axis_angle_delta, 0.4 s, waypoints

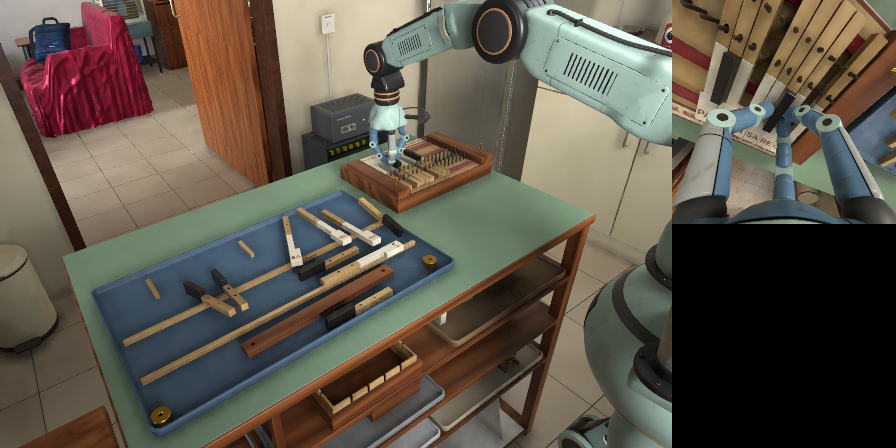R 677 -28 890, -2 -4 -100, -3 100 -4, 9, tips 0 -22 146, 8 4 146, -6 3 147. Base. Camera -158 684 1415, 70 -45 -55, -57 -82 -5

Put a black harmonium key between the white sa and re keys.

position: -0.7 2.6 3.3; rotation: 0.02 -0.01 -1.00 12.6; gripper: 3.8; thumb: 0.0 -0.8 0.0; index: 1.3 0.8 0.0; middle: -1.5 0.9 0.0
base: 0.0 0.0 0.0
